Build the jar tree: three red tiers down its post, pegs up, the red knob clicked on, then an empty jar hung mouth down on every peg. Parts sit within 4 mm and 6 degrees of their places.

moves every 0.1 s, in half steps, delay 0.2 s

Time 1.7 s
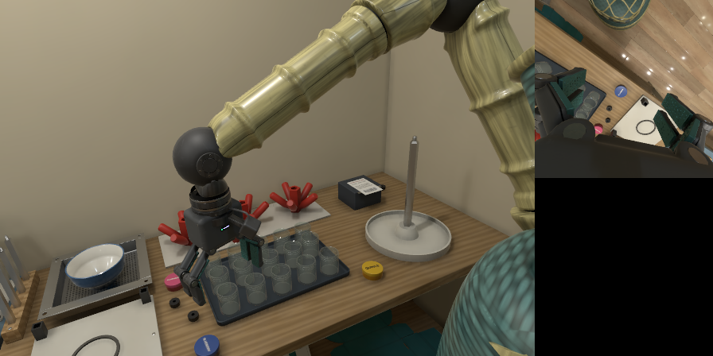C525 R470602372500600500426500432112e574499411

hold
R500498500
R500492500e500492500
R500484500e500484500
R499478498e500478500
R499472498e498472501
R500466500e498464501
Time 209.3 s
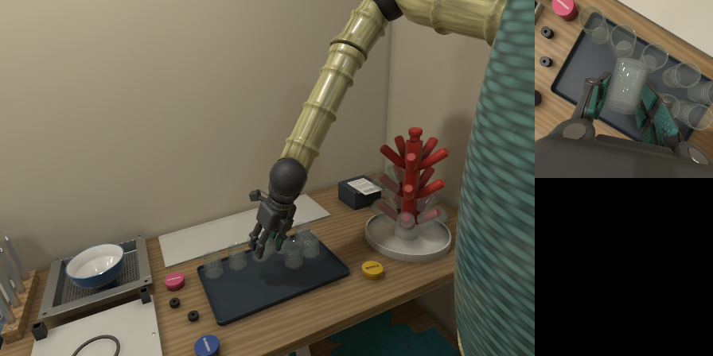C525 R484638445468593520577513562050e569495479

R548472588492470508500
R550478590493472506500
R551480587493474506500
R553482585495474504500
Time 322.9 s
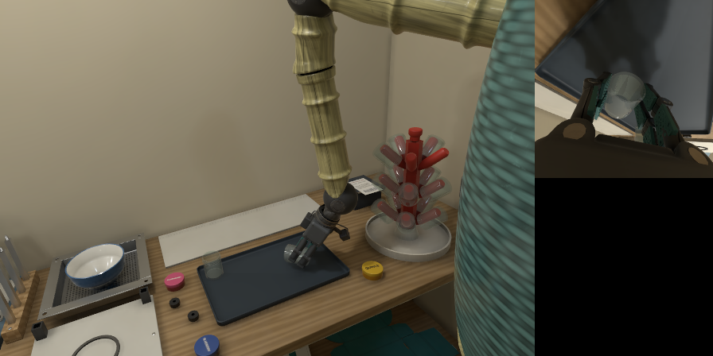C525 R509659459455587520459500409050e522489442

R500488500
R500472500
R502450499499506496500
R506434498497512490500
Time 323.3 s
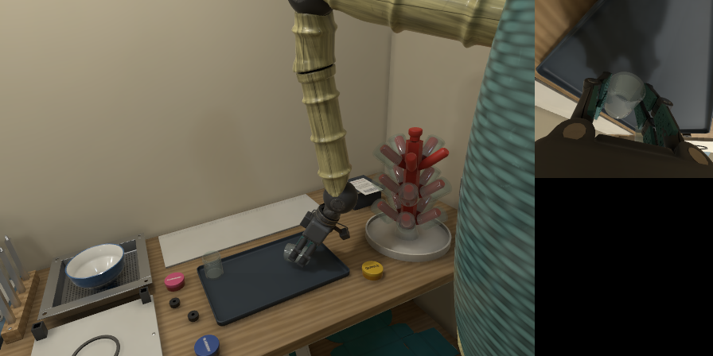C525 R508657460455587520459500409050e522488442

R515426500493518483500
R524428504490522478500
R533430505489524476500
R539430506489526474500
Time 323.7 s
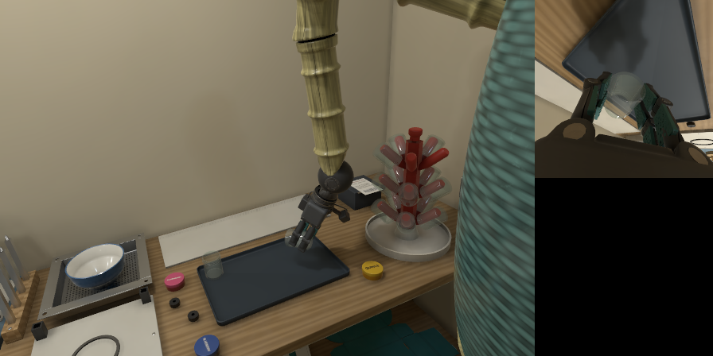C525 R511643460465591521450501414050e525473437

R545432504491526474500
R549432503491524474500
R552432500489524474500
R554432501489524474500
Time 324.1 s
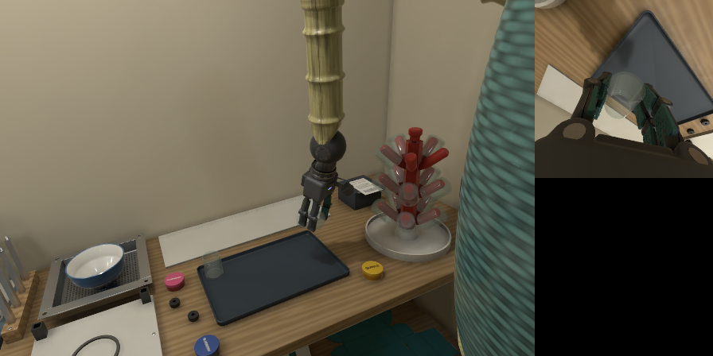C525 R520628461487597519435506424050e531455430

R556434501490522472500
R558434498490522472500
R559434496490522472500
R563434495488522472500
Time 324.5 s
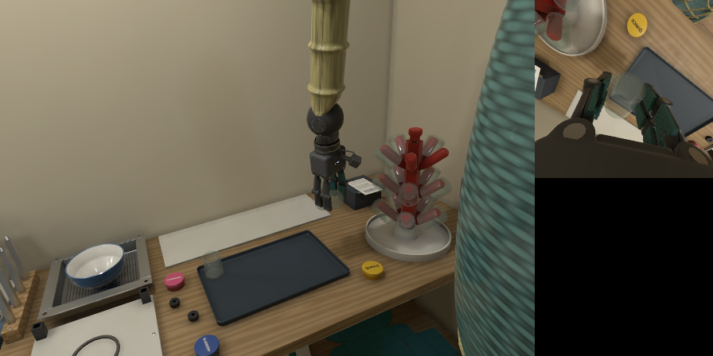C525 R531615461506599513426513434050e539442424

R564436492490522472500
R566436490489522470500e514472475
R567436486489520470500
R566438484489520470500
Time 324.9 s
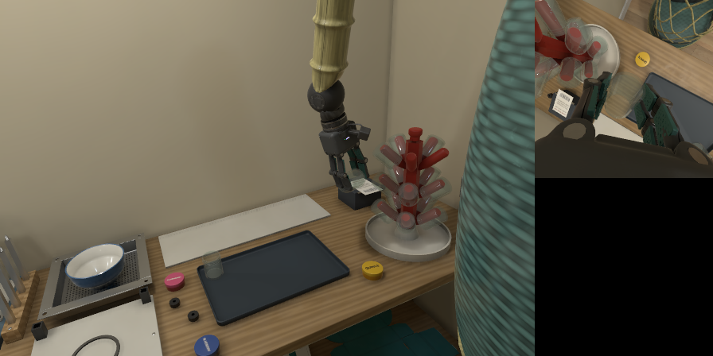C525 R546599459530595501419526447050e544432418

R566440484491520467500
R566444482491520467500
R566450482493518467500
R562458483493516467500
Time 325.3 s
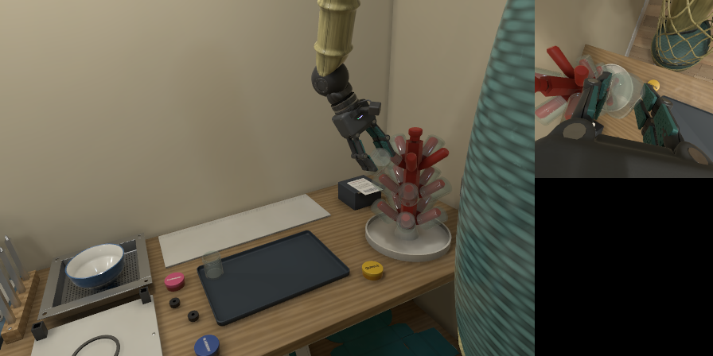C525 R561585456550586488419541457050e546427412

R554472487493516469500e487516512
R546488495494514472500e499520535
R533504507497510480500e494526537
R520512511498506486500
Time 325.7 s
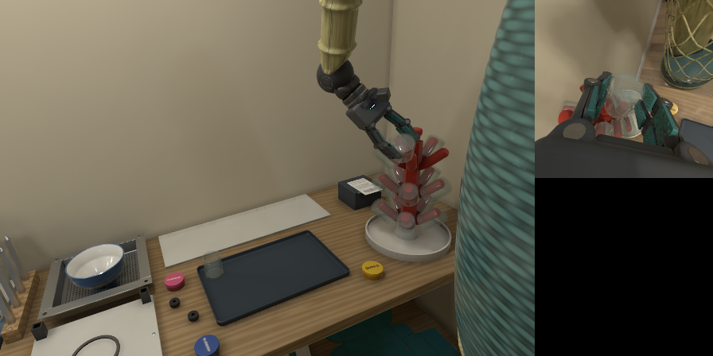C525 R573577452565572477425557465050e543428410

R506506507
hold
R499498498
hold
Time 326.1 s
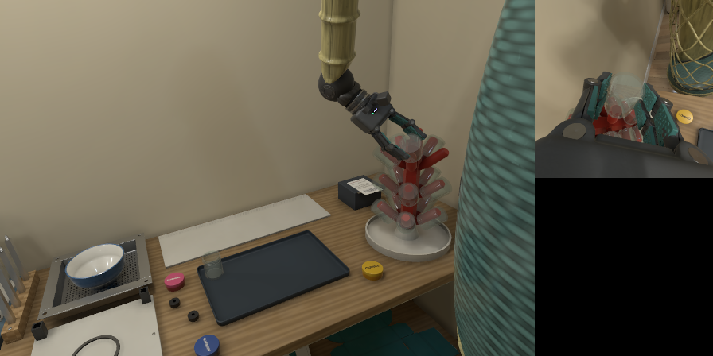C525 R577579454571566473429562467050e541433416

hold
hold
R501506504498500501500
R508514512
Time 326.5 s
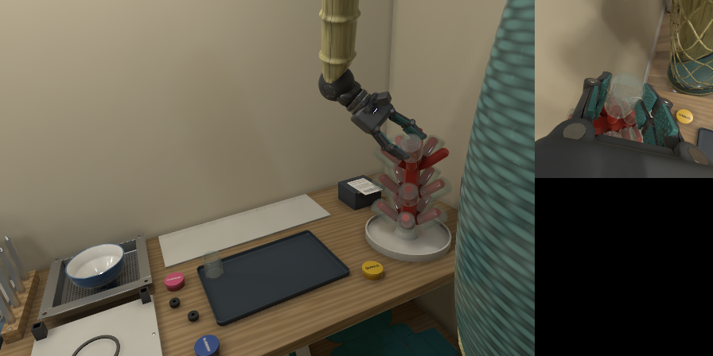C525 R577579454570566474429562467050e541433416

R514528527
R517538537498500501500
R517542537
R515540533
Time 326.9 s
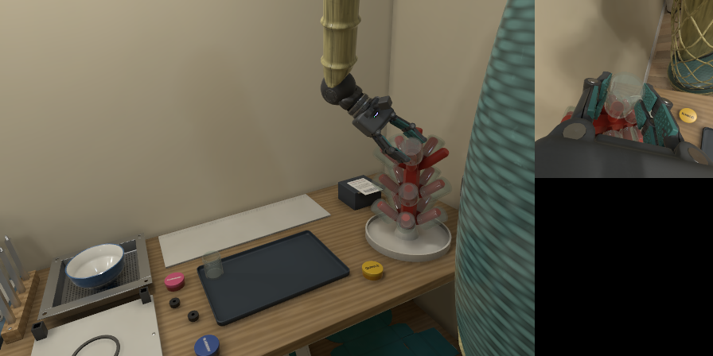C525 R579584458570566473429562466050e541436420

R511534524502500499500
R506528515
R504520507
R503512503
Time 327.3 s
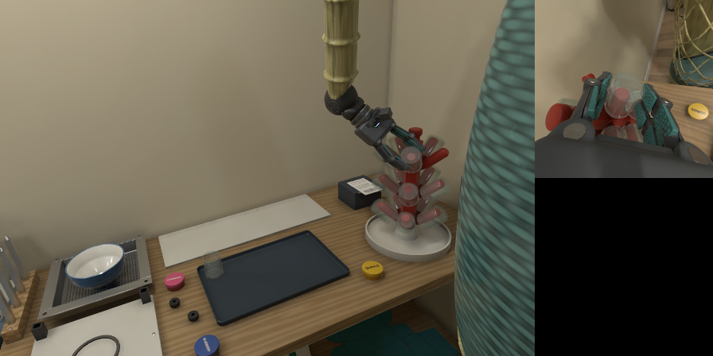C525 R582592465570566472429562466050e540444430

R501506502
R500500500
hold
hold
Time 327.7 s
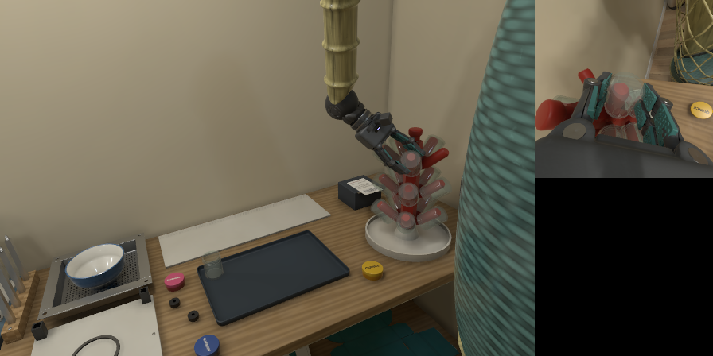C525 R583595466570566472429562466050e539447432

R500500500500500500512
hold
hold
R499498498
hold
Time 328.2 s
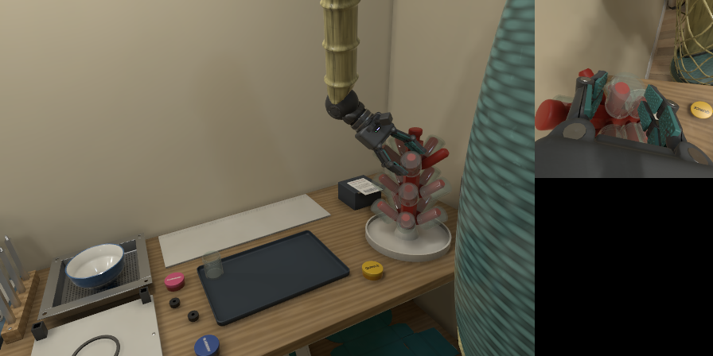C525 R583595466570566472429562466062e539447432

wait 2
R493490498
R481476493
R467456486
R453442482497502503500
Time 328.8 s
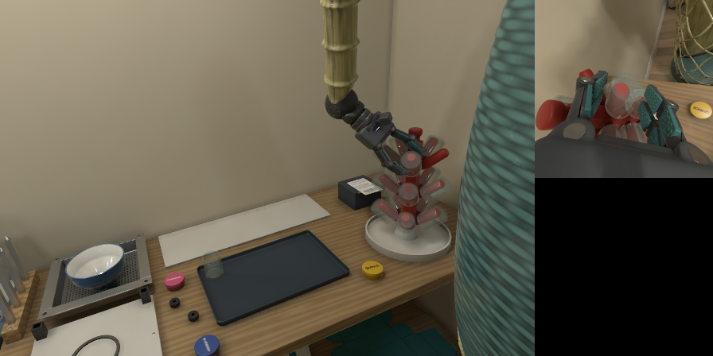C525 R582594466570566472429562466062e539446431

R435444483491512511500
R424456488484520517500e562462522
R412474498481524520500
R401490503481526522500
